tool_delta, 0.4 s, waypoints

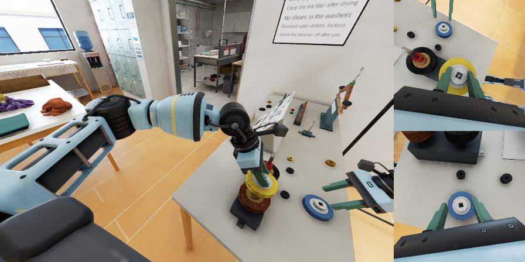R 469 457 229, -54 82 18, 29 -1 96, 54. L 199 340 231, 52 82 -24, -40 -1 -91, 34. Base. Camera 1327, 0 60 80, 100 0 0

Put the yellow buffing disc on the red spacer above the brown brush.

R500500500 L483500524500500500488
